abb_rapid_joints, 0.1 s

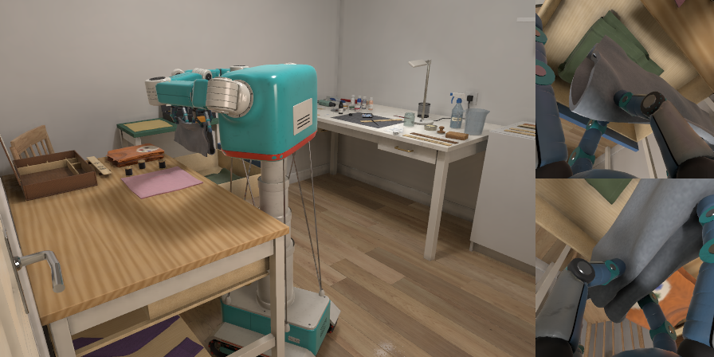R joints 82 38 -67 65 87 -89 -19, 583 -186 966, 3 4 -100, 48 88 5, 9, tips 0 -9 122, 76 0 121, 0 14 121, -75 0 122. L joints 91 10 -69 86 -98 94 153, 388 -83 983, 10 -1 -99, 49 87 4, 4, tips 0 -4 120, 83 0 119, 0 -21 121, -75 0 121. Torso joints 451. Base. Camera -638 1358 1383, 41 -84 -35, -90 -43 -2
T_ROB_R: MoveAbsJ [81.7,38.1,-67.3,65.3,86.9,-88.7,-18.6], vmax, fine, tool0;
T_ROB_R: g_MoveTo 9.0;
T_ROB_R: Set_thumb [0.0,-8.5,122.3];
T_ROB_R: Set_index [76.4,0.0,121.1];
T_ROB_R: Set_middle [0.0,13.9,121.3];
T_ROB_R: Set_ring [-75.5,0.0,121.9];
T_ROB_L: MoveAbsJ [91.4,9.9,-68.9,85.7,-98.4,93.6,153.4], vmax, fine, tool0;
T_ROB_L: g_MoveTo 3.7;
T_ROB_L: Set_thumb [0.0,-3.9,120.0];
T_ROB_L: Set_index [82.9,0.0,118.8];
T_ROB_L: Set_middle [0.0,-21.0,120.7];
T_ROB_L: Set_ring [-75.4,0.0,121.4];
Set_torso [450.7];
Set_base [0.0,0.0,0.0];

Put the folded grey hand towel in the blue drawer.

T_ROB_R: MoveAbsJ [78.9,37.2,-60.7,66.2,81.7,-92.4,-18.3], vmax, fine, tool0;
T_ROB_R: g_MoveTo 0.0;
T_ROB_R: Set_thumb [0.0,5.0,113.7];
T_ROB_R: Set_index [75.2,0.0,122.0];
T_ROB_R: Set_middle [0.0,-5.8,110.2];
T_ROB_R: Set_ring [-75.1,0.0,122.0];
T_ROB_L: MoveAbsJ [92.6,10.6,-69.7,86.4,-97.2,92.9,153.7], vmax, fine, tool0;
T_ROB_L: g_MoveTo 0.0;
T_ROB_L: Set_thumb [0.0,-14.8,112.1];
T_ROB_L: Set_index [83.2,0.0,118.6];
T_ROB_L: Set_middle [0.0,-4.7,112.8];
T_ROB_L: Set_ring [-75.1,0.0,121.5];
Set_torso [429.2];
